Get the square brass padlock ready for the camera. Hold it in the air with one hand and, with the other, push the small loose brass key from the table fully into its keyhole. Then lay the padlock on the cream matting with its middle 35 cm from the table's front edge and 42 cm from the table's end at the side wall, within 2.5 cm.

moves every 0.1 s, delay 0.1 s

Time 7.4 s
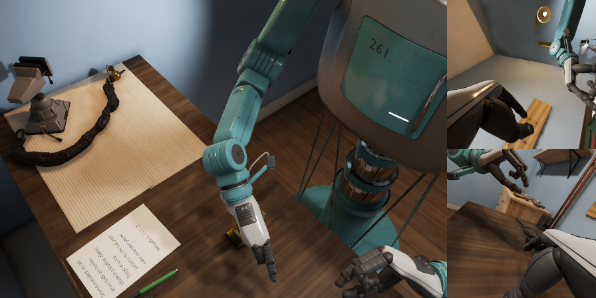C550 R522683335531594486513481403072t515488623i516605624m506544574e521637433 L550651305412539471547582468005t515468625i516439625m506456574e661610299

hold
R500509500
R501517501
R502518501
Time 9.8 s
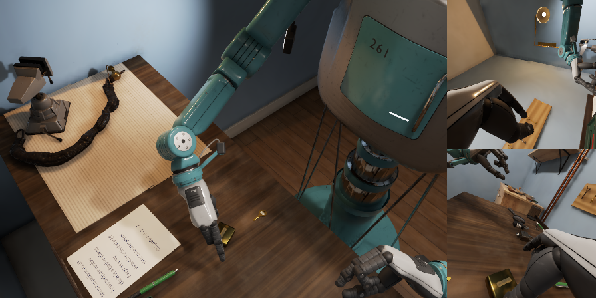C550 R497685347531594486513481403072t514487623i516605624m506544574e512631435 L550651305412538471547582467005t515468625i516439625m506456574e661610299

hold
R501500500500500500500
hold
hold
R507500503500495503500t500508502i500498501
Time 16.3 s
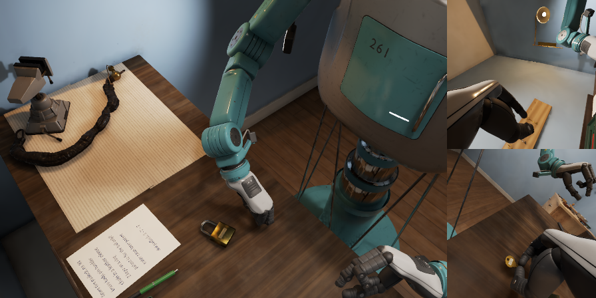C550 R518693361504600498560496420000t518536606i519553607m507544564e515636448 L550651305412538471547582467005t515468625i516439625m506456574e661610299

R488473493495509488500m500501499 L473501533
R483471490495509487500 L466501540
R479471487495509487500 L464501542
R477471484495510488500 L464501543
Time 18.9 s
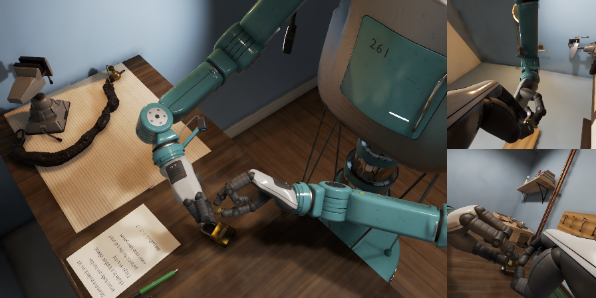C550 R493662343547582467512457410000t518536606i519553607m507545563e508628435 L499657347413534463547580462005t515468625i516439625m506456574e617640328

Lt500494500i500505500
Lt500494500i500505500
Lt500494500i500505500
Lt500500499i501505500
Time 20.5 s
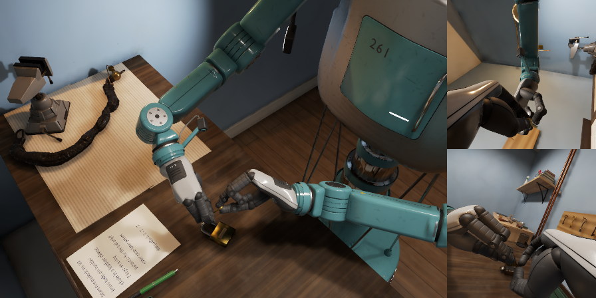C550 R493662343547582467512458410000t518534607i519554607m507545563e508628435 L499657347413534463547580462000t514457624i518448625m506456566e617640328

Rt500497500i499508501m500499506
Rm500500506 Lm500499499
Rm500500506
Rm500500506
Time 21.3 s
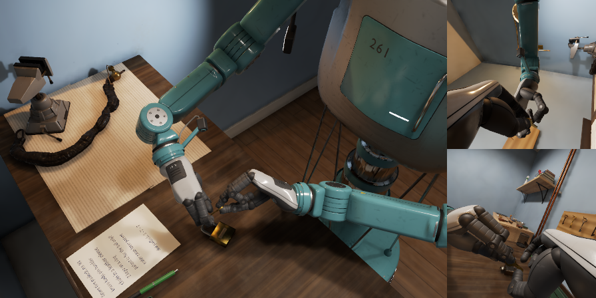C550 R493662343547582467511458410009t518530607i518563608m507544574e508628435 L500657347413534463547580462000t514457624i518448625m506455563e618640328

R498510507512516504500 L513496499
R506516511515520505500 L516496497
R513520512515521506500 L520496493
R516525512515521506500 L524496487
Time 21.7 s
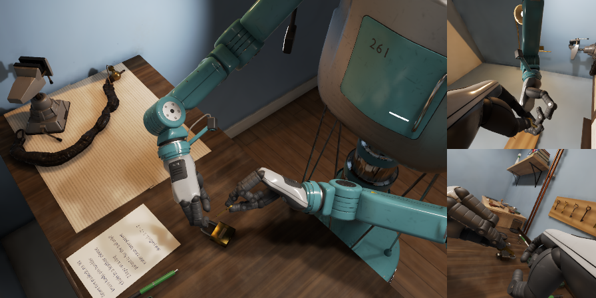C550 R491666345537589472495472404009t518530607i518563608m507544574e509630443 L505656347413534463547580462000t514457624i518448625m506455563e623641327

R517530511515522505500 L528496481t508476489i503522489
R515532508515522505500 L531496475
R510530504516522506500 L534497469
R505521502513517505500 L533499467
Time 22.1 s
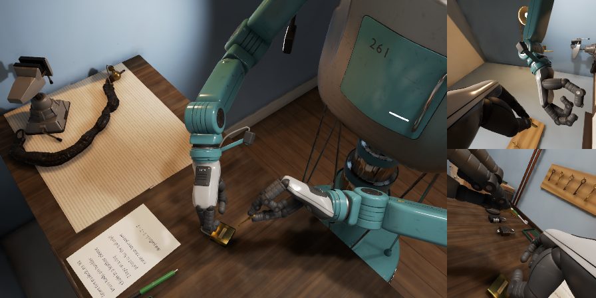C550 R498678350522596483466492406009t518530607i518563608m507544574e515636450 L516654339414534463547580462000t514458624i517447625m506455563e634638320

R501510500506509503500 L529500468
L524499473
L519499477
L513500483
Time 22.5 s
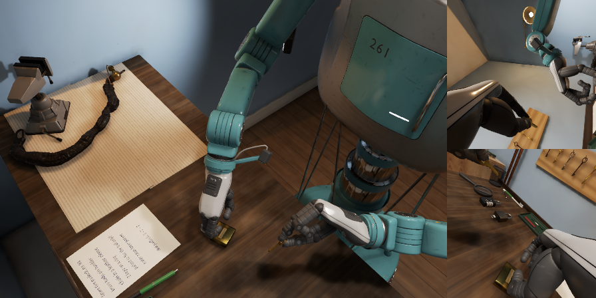C550 R498684351516598491452500412009t518530607i518563608m507544574e520639447 L529654327413534463547580462000t514458624i517447625m506455563e646630311

R500500500 L506500492
hold
hold
Rt500499501i500501502m500500501
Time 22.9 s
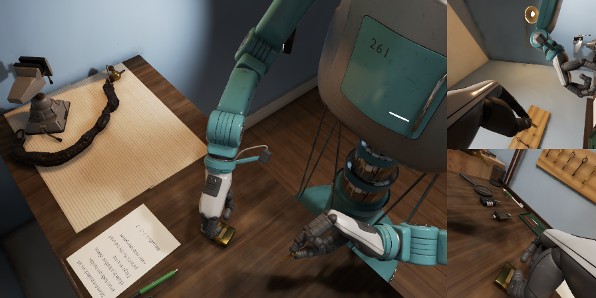C550 R498684351516598491452500412009t518530607i518563608m507544574e520639447 L533654322413534463547580462000t514458624i517447625m506455563e649627308

Rt500493509i499510511m499501512
Rt500480516i500525517m498510532
Rt500467515i501534513m498539546 Lt509475489
Rt499469508i504527505m498559537
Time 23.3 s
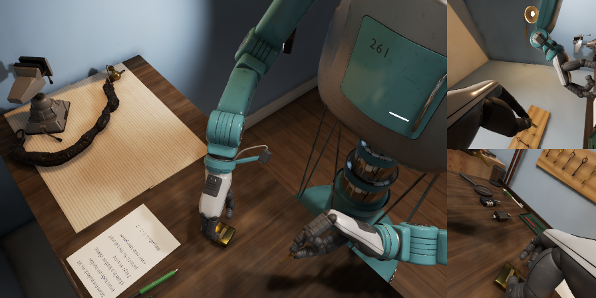C550 R498684351516598491452500412033t518517620i517582623m505548598e520639447 L533654322413534463547580462000t514458624i517447625m506455563e649627308

Rt498478501m500544518
Rt497490499i503507499m500525502
Rt498495499m500511499 Li504522489
Lt508476488i504521489
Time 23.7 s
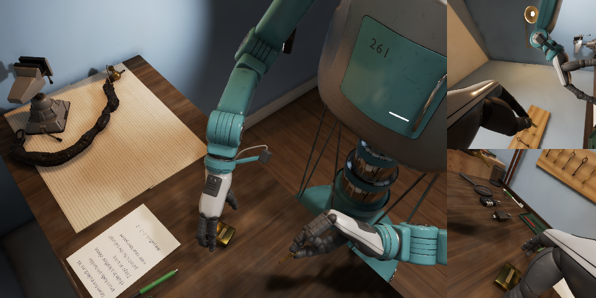C550 R498684351516598491452500412096t516489623i521605624m504601625e520639447 L533654322413534463547580462000t515457624i517447625m506455563e649627308

Rm500504500 Lt509477488i504522489
Rt500501500i500499500m500498500
R500506500t500504501i500495501m500494500
R500514501t500505501i500494501
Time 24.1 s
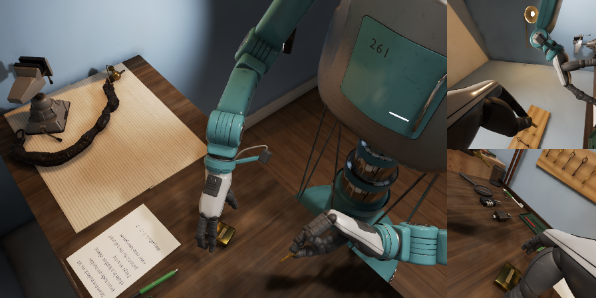C550 R498684351516598491452500412096t515489623i521604625m504604625e520639447 L533654322413534463547580462000t516457623i517447625m506455563e649627308

R500517501t500508501i500493501m500494500
R500515500i500494500m500494500
R500511499t500505500i500495500m500494500
R500509500t500504500i500496500m500494500
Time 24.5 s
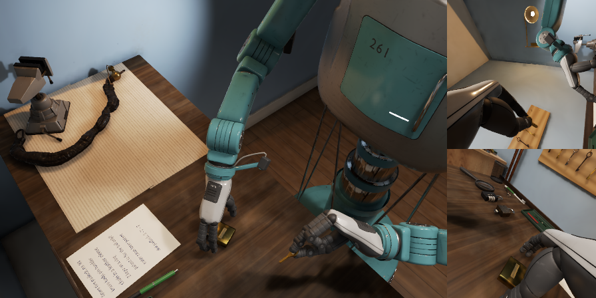C550 R498690351516598492452500412084t515497625i521595626m504596625e521639447 L533654322413534463547580462000t516457623i517447625m506455563e649627308

R500506500t500504500i500495500m500495500
Rt500505500m500495500
R500500500t500505500i500496500m500495500 Lt507477490i505523489
Rt500505500i500495500m500495500
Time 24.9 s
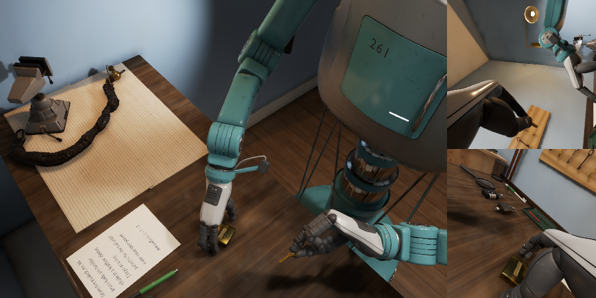C550 R499692351516598491452500412073t515502624i521590625m504590625e522640446 L533654322413534463547580462000t516457623i517447625m506455563e649627308

Rt500505500i500495500m500495500
Rt500504500i500495500m500495500
Rt500504500i500495500m500495500
Rt500504500i500495500m500495500
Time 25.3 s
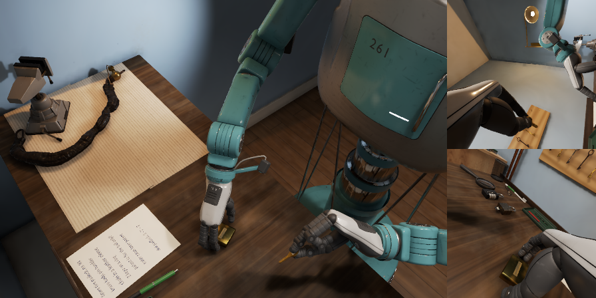C550 R498692351516598491452500412061t515508624i521584625m504584625e522640446 L533654322413534463547580462000t516457624i516447625m506455563e649627308

Rt500504500i500495500m500495500
Rt500504500i500495500m500495500
Rt500504500i500495500m500500501
Rt500504500i500495500m500501500
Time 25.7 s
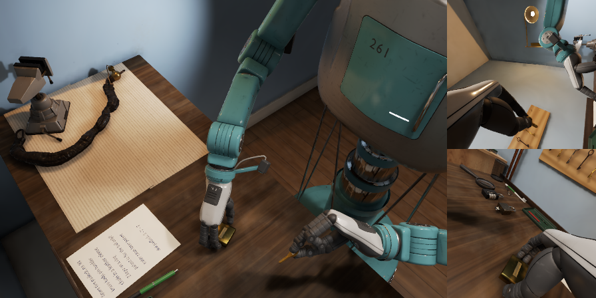C550 R498692351516598491452500412051t515512624i521578626m504578625e522640446 L533654322413534463547580462000t516457624i516447625m506455563e649627308

Rt500504500i500499500
Rt499500500
Rt500512498i500491498m500495499
Rt502527494i499481496m500490498
Rt504539489i499474493m500486497
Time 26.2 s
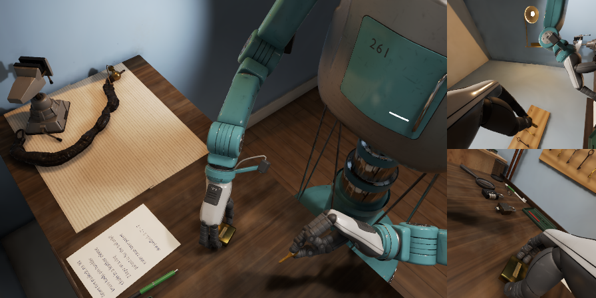C550 R499692351516598491452500412046t515516624i521576625m504577625e522640446 L533654322413534463547580462000t516457624i516447625m506455563e649627308

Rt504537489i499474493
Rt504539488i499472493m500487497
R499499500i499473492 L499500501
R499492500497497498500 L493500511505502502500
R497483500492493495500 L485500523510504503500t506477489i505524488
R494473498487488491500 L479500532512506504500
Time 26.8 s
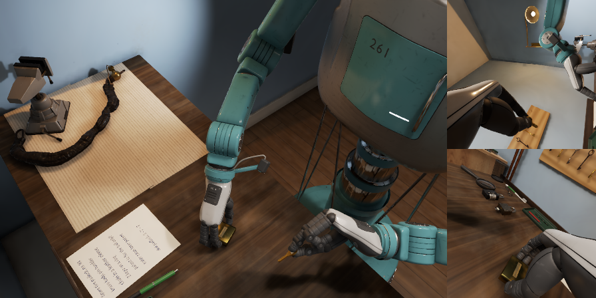C550 R499692351517598491453499412044t515517625i520575625m504575625e521639447 L532654324413534465546581464000t516457624i516447625m506455563e647628309

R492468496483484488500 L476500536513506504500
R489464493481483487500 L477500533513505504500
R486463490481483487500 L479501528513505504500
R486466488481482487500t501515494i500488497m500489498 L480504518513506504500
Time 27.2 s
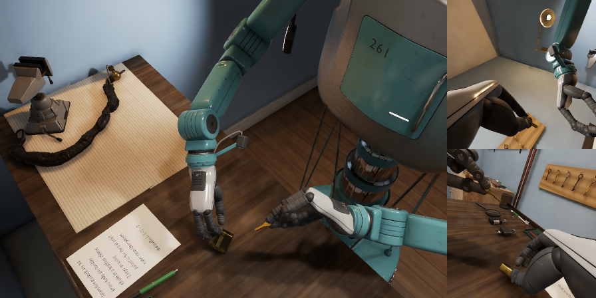C550 R496679349535590475471484406001t517545618i520555620m504566622e512634450 L522654338408534478538589477000t516457624i516447625m506455563e638634315

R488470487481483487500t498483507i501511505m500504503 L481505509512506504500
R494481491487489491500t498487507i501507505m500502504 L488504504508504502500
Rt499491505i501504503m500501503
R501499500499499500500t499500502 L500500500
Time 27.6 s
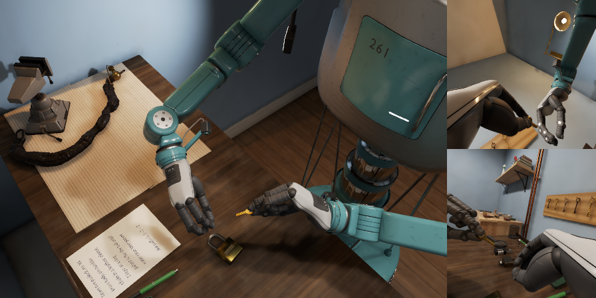C550 R492666344555575464488465407011t516537623i521561624m504564624e508629439 L514655344406531490532594489000t516457624i516447625m506455563e628636317

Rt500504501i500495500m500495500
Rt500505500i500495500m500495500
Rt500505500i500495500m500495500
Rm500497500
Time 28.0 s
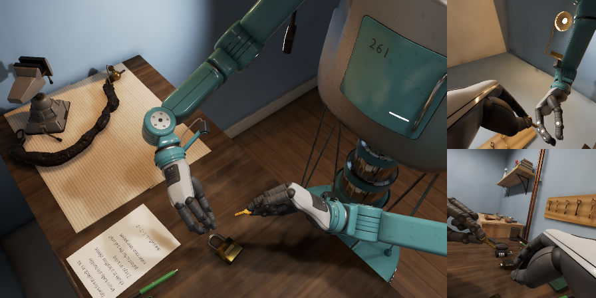C550 R492666344556575464489464407006t515538625i521558625m504559625e508629439 L514655344406532491533594489000t516457624i516447625m506455563e628636317

R502503500503503501500t500491500i500507500m500506500 L509498496
R506507498507508504500t500485500i500513500m500512500 L522496489
R511510498509511505500t500480500i500518500m500515500 L533495480
R512510497510512506500t500481500i500518500m500517500 L537496472
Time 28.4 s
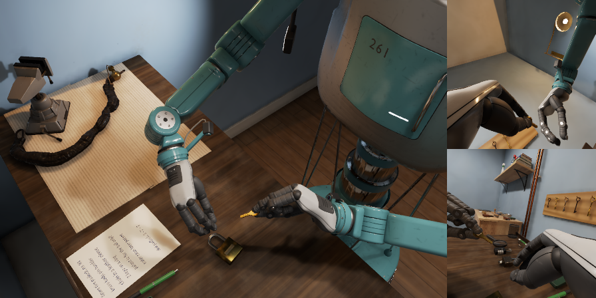C550 R493667343552578465485468406014t515533625i521562625m504562625e509630441 L518654342406532490533594489000t516457624i516447625m506455563e632635315

R512513497510512506500t500481500i500518500m500518500 L537497466
R512514497510512506500t500481500i500518500m500519500 L535498463
R512514497510512505500t500481500i500518500m500518500 L532499464
R510512497510512505500t500483500i500517500m500518500 L529499467
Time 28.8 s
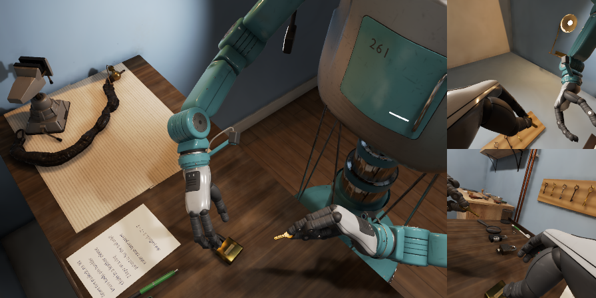C550 R498673342539587469471480406060t515510625i521585626m504585626e511632447 L534653329406532491533594489000t516457624i516447625m506455563e646626306

R509512497510512506500t500486499i500510500m500514500 L524500471
R507512497510512506500i500507499 L519500476
R506511497510512506500 L512500484
R505511498510513506500 L506500493
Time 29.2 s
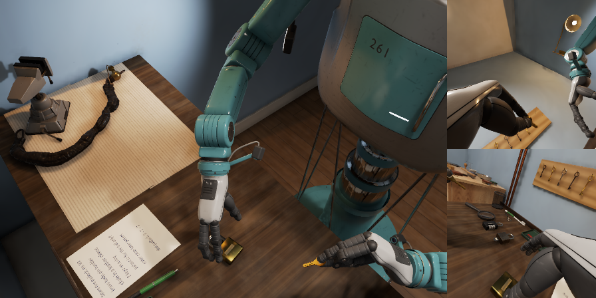C550 R501678341527593476456490411096t515491624i521602625m504604626e515636445 L545653316406532491533594489000t516457624i516447625m506455563e653618302

R503510499510513506500
R502509499510512506500
R501506499508509505500
R501503499
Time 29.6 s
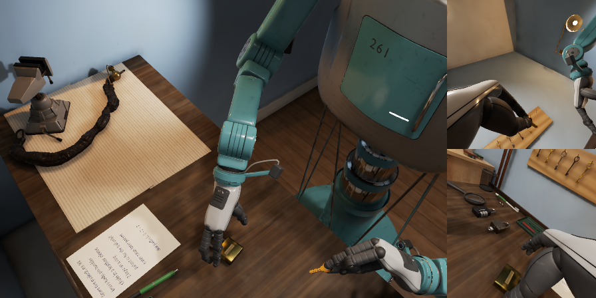C550 R502683341516598486441499419096t515490624i521604625m504604626e522639440 L546653314406532491532594489000t516457624i516447625m506455563e654617301

Lt505477490
hold
Rt500502500i500499500
R500505500t500508501i500495501m500496500
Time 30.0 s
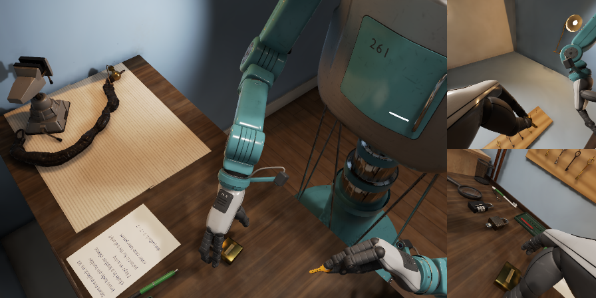C550 R502684341514598489438500422096t515490624i521604625m504604626e523639438 L546653315406532491533594489000t515457624i516447625m506455563e654617301

R499512500i500494501
R500516500t500507500i500494500m500496499
R500515500t500505500m500496500
R500512500t500504500i500497500m500495500
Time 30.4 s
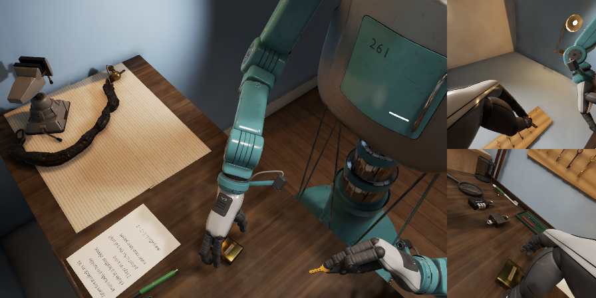C550 R502688341514598489438500422086t515498625i521597626m504600625e524639438 L546653315406532491533594489000t515457624i516447625m506455563e654617301

R500510501t500506500i500496500m500495500
R501507500i500495500m500495500
R501503500t500505500m500495500
Rt500505500i500496500m500495500
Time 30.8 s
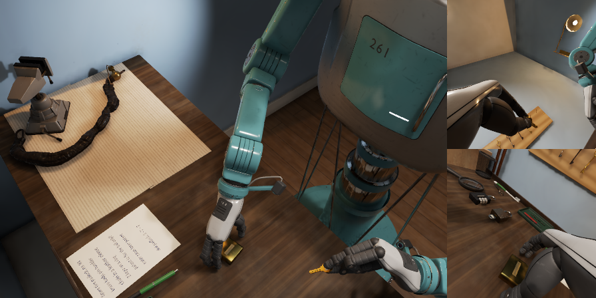C550 R502692341514598489438500422074t515504624i521592626m504594625e525640437 L546653315406532491533594489000t515457624i516447625m506455563e654617301

Rt500505500i500495500m500495500
Rt500504500m500495500
Rt500504500i500496500m500495500
Rt500504500i500495500m500495500
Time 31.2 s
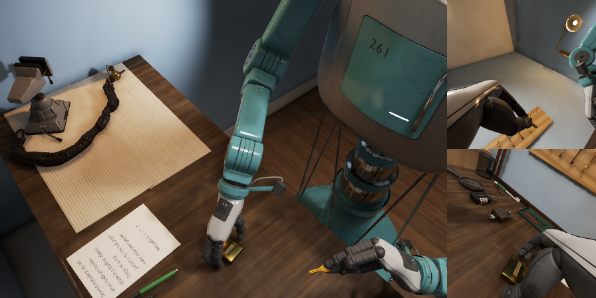C550 R502692341514598489438500422063t515509624i521587625m504588625e525640437 L546653315406532491533594489000t515457624i516447625m506455563e654617301

Rt500504500m500495500
Rt500504500i500495500m500495500
Rt500503500i500495500m500495500
Rt500503500i500495500m500495500
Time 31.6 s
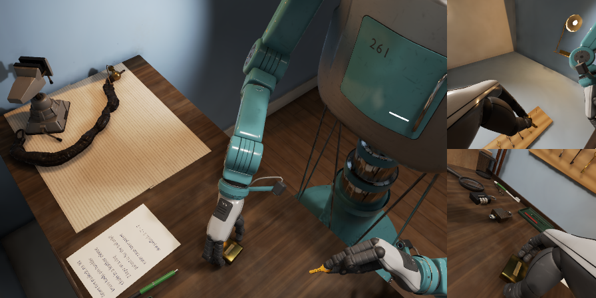C550 R502692341514598489438500422053t515514624i521582625m504582625e525640437 L546653315406532491533594489000t515457624i516447625m506455563e654617301

Rt500503500i501500500m500495500
Rt500504500i500501500m500499500
Rt501513498i500491499m500496499
Rt502527494i499481497m500491498
Rt503537488i499474494m500486496
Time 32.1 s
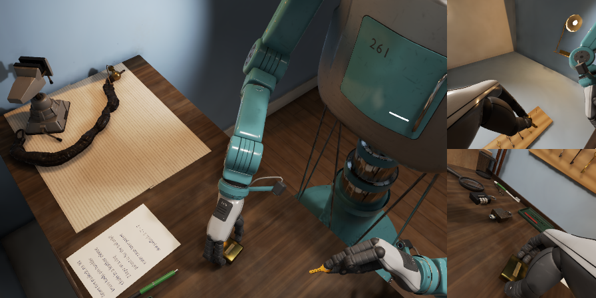C550 R502692341514598489438500422047t515517624i521579625m504579626e525640437 L546653315406532491533594489000t515457624i516447625m506455563e654617301

hold
Rt503538487i499473493m500485496
hold
R499499500 L498501502
R499493500498496499500 L489502513497499502500
R498485501495491498500 L479504526494499503500
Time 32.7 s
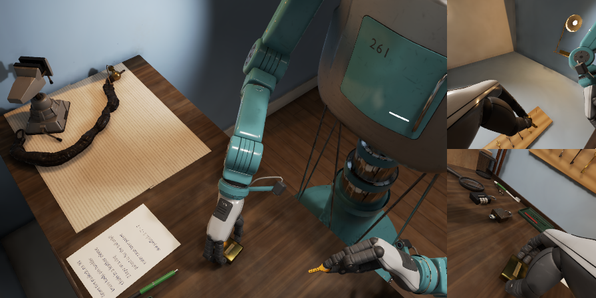C550 R502692341514598489438500421044t515519624i521577625m504577625e525640437 L545653315406531490532594489000t515457624i516447625m506455563e654617301

R496478501490484496500 L471505536493499503500
R493475502487479494500 L468505540493498503500
R489471501485476493500 L467505541493498504500
R486469502485476493500 L467506540493499504500
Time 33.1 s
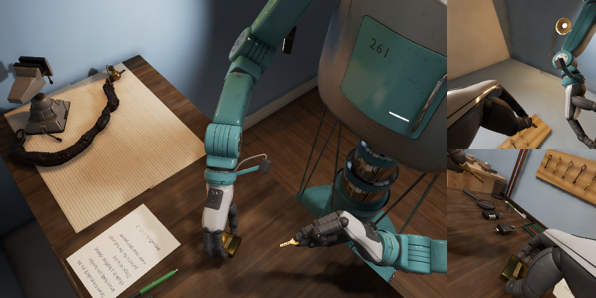C550 R501683341524595480459491409044t515519624i521577625m503577625e517636443 L533655330404525485528594480000t515457624i516447625m506455563e645627308

R483467501485476493500 L469506536493499503500
R482468501485476493500 L471506530493499503500
R484471501484476493500 L474506521494499503500
R487475501485476494500 L477505513495499503500
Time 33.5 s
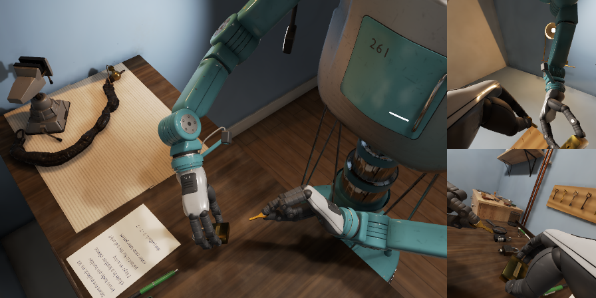C550 R495670342542586472491473404044t515519624i521577625m503577625e506628443 L520657344403518481523593471000t515457624i516447625m506455563e631636318

R494478501488481495500 L481505505497499501500
R500482501491487497500 L485504500
R502490502 L491503498
R500496501499498499500 L497501499
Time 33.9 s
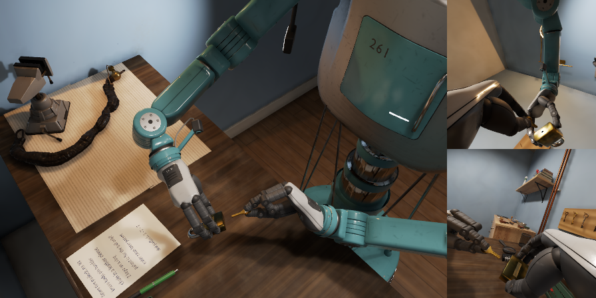C550 R493662342554579470511458410044t515518624i521577625m503577625e504623434 L512659346403516480522592467000t515457624i516447625m506455563e622638322

hold
hold
L498500500499499499500
L495500501499498498500
